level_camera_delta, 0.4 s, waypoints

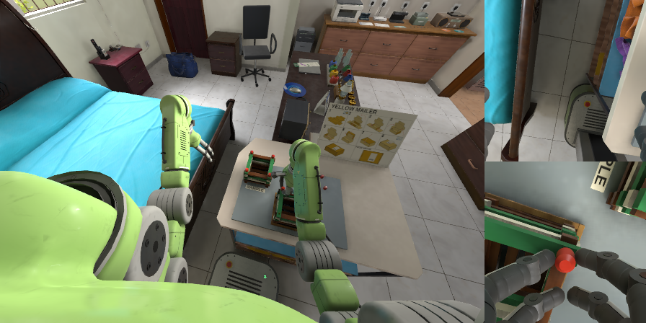R 200 660 324, 0 100 0, -10 0 100, 16, tips 18 -16 146, 18 16 147, -18 9 144, -18 -8 144. L -213 576 443, 0 100 0, 100 0 -9, 126, tips 18 74 147, 18 -74 147, -18 -74 147, -18 74 147. Base. Camera 788, 0 81 58, 100 0 0

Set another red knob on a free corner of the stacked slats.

R507472503500500500509t500496500i500504500m500511502r500489502 L500500500
